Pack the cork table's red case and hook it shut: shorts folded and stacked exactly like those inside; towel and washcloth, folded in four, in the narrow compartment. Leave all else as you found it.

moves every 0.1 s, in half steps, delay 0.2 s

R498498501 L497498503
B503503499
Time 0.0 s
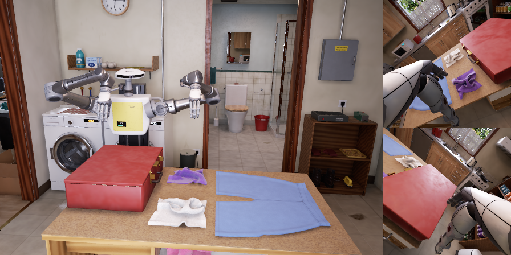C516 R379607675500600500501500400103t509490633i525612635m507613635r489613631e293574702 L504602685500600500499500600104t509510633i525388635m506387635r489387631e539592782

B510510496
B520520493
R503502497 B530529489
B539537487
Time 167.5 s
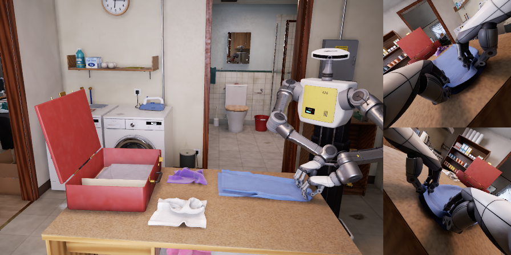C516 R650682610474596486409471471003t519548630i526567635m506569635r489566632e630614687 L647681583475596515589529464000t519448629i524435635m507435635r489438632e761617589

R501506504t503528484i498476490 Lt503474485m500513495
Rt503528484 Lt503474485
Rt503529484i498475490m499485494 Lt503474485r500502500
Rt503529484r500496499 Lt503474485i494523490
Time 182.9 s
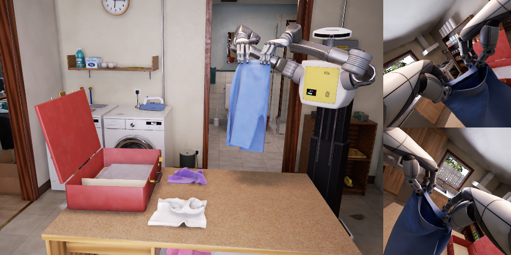C516 R570523645498593463481463409000t519550632i529563637m504562637r488554631e583502775 L593523629467592480572538557000t519447630i527435636m507436636r489443632e690520598

Rt504534479 Lt503472483
Rt504534479 Lt503472483
Rt504534479 Lt503472483
Rt504534479 Lt503472483
Rt504534479 Lt503472483 B501497501
Rt504534479 Lt503472483 B504492503
Rt504534479 Lt503472483 B507487505
Rt504534479 L499498504501500498500t503472483 B509482507
Rt504534479 L497500503t503472483 B512477509
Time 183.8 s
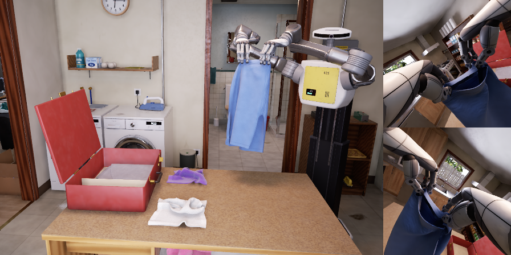C516 R569523645498593463482463409000t519550632i529563637m504562637r488554631e580502775 L592523629467592480572539558000t519447630i527435636m507436636r489443632e689520599

Rt504534479 Lt503472483 B515471511
Rt504534479 Lt503472483 B517466513
Rt504534479 Lt503472483 B519462515
Rt504534479 Lt503472483 B521458517
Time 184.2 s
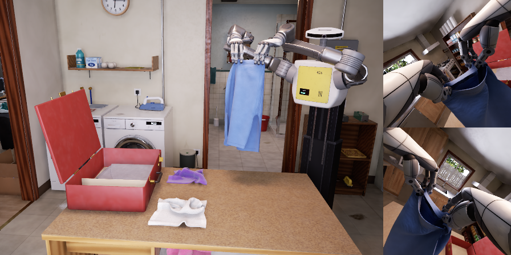C516 R561523645499593463484463409000t519550632i529563637m504562636r488554631e571503775 L584523630468593479571538560000t519447630i527435636m507436636r489443632e683520602

Rt504534479 Lt503472483 B524454518
Rt504534479 Lt503472483 B526450519
Rt504534479 Lt503472483 B528446521
Rt504534479m502484492 Lt503472483 B529443522
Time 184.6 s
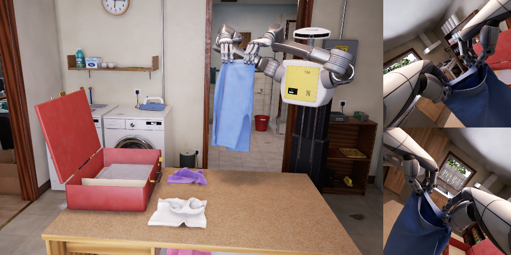C516 R545523645501593463489463408000t519550632i529563637m504562636r488554631e546503775 L569523631469592478567538564000t519447630i527435636m507436636r489443632e669520609

Rt504534479 Lt503472483 B531440524
Rt504534479 Lt503472483 B533438524
Rt504534479 Lt503472483 B534435525
Rt504534479r500499500 Lt503472483 B534433526
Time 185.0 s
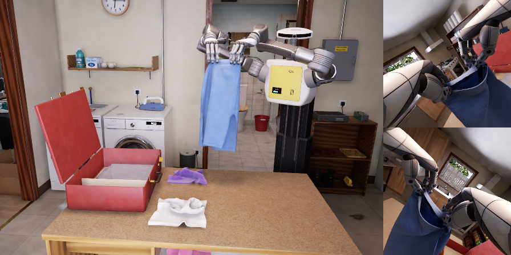C516 R526523644504593463495463407000t519550632i529564637m506562637r488554631e519503774 L551523631471593476563538568000t519447630i527435636m507436636r489443632e652520616

Rt504534479 Lt503472483 B535432527
Rt504534479 Lt503472483 B536431527
Rt504534479 Lt503472483 B537431527
Rt504534479 Lt503472483 B537430528
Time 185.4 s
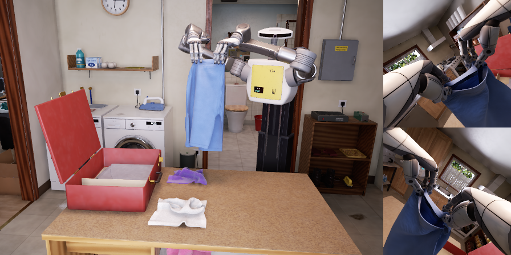C516 R504523641506593463502463407000t519550632i529564637m507562637r488553631e487503770 L530523631473593473558538573000t519447630i527435636m507436636r489443632e632520623

Rt504534479 Lt503472483 B537430528
Rt504534479 Lt503472483 B536431527
Rt504534479 Lt503472483 B535432526
Rt504534479 Lt503472483 B534433526
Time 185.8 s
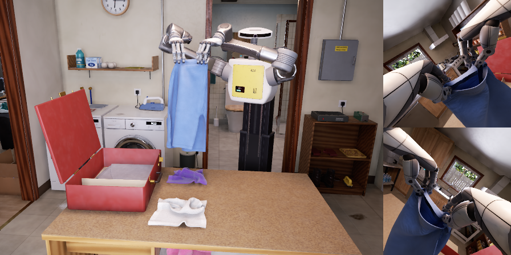C516 R485523637509593464508463407000t519550632i529564637m507562637r488553631e463503765 L511523628475593472552538576000t519447630i527435636m507436636r489443632e616520627

Rt504534479 Lt503472483 B534435526
Rt504534479 Lt503472483 B533437525
Rt504534479 Lt503472483 B532440523
Rt504534479 Lt503472483 B530442522
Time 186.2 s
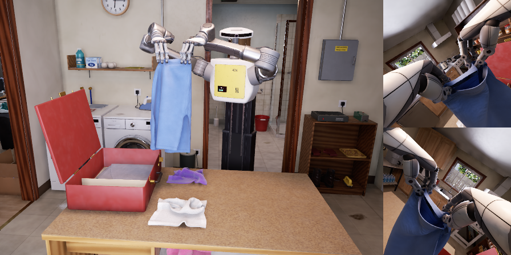C516 R464523631512593464515463408000t519550632i529564637m507562637r488553631e433502757 L491523624477593470547538580000t519447630i527435636m507436636r489443632e596520631

Rt504534479 Lt503472483 B528446521
Rt504534479 Lt503472483 B526449520
Rt504534479 L507496504499500502500t503472483 B524453519
Rt504534479 Lt503472483 B522457517
